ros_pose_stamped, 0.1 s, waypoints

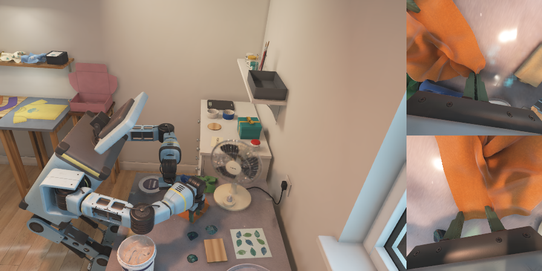R 618 -98 14, 0 0 -100, 49 87 0, 48. L 477 3 39, 0 1 -100, -98 -20 0, 2. Base. Camera 631 -1145 1129, 0 86 -52, 100 3 6
right_pose: {position: {x: 0.6176, y: -0.0981, z: 0.0136}, orientation: {x: 0.255, y: 0.967, z: 0.000, w: 0.002}}
right_gripper: {position: 0.0481}
left_pose: {position: {x: 0.4768, y: 0.0026, z: 0.0388}, orientation: {x: -0.775, y: 0.631, z: 0.002, w: 0.003}}
left_gripper: {position: 0.0025}
base: {forward: 0.0000, left: 0.0000, turn_left: 0.000}

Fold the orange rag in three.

right_pose: {position: {x: 0.6175, y: -0.0981, z: 0.0096}, orientation: {x: 0.256, y: 0.967, z: -0.002, w: -0.001}}
right_gripper: {position: 0.0461}
left_pose: {position: {x: 0.4771, y: 0.0015, z: 0.0397}, orientation: {x: -0.777, y: 0.629, z: 0.001, w: 0.002}}
left_gripper: {position: 0.0033}
base: {forward: 0.0002, left: 0.0002, turn_left: 0.000}
